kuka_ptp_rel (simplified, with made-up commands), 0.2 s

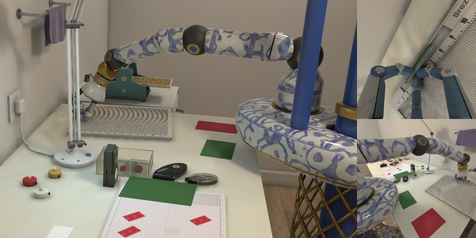R joints -38 83 -30 37 57 41 133, 703 407 19, 32 39 -86, -54 -67 -50, 5, tips 0 -16 133, 7 5 133, -7 4 133. Torso joints 516. Camera -860 1333 632, 70 -64 -32, -65 -75 6

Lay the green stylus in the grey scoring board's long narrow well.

PTP_REL {A1 -0.04, A2 -0.12, A3 0.05, A4 0.22, A5 0.03, A6 -0.08, A7 -0.12}
GRIP(0.0)
